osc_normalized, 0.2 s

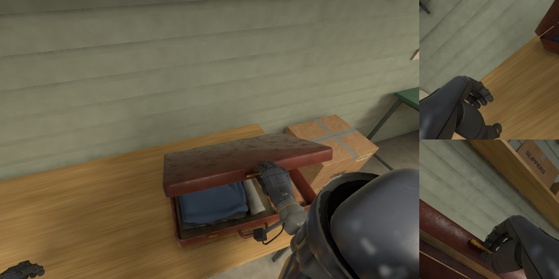R 350 -342 1140, 75 -18 -64, 62 -14 77, 4, tips 15 39 124, 21 57 124, 4 58 125, -13 58 121, -27 55 109. L 362 304 1081, 25 -5 -97, -94 20 -26, 42, tips 15 -18 124, 21 -75 125, 4 -76 125, -12 -76 121, -27 -78 109. Base. Head -27 46. Camera 103 -37 1669, 62 -32 -72, -46 -89 0

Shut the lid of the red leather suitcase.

[-0.072, 0.012, -0.094, -0.015, -0.057, -0.005, 1.00, 0.000, 0.000, 0.000, 0.000, 0.000, 0.000, 0.000, 0.000, 0.000, 0.000, 0.000, 0.000, 0.000, 0.000, 0.000, 0.000, 0.000, 0.000, 0.000, 0.000, 0.000, 0.12, 0.000, 0.000, 0.000, 0.000, 0.000, 0.000, 0.000, 0.000, 0.000, 0.000, 0.000, 0.000, 0.000, 0.000, 0.000, 0.000, 0.000, 0.000, 0.000, 0.000]
